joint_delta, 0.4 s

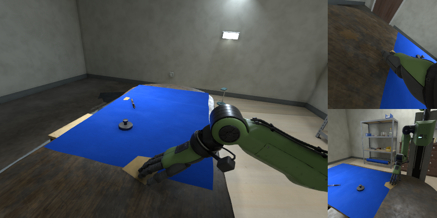R joints -9 2 121 -81 4, 403 -166 582, -10 1 -99, 99 -5 -10, 30, tips 56 104 75, 27 143 97, 4 154 102, -17 145 97. Torso joints 505. Camera 393 124 939, 18 -89 -42, -97 -23 7

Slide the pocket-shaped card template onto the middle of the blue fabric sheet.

R509534488500566499t500500500i500500500m500500500r500500500
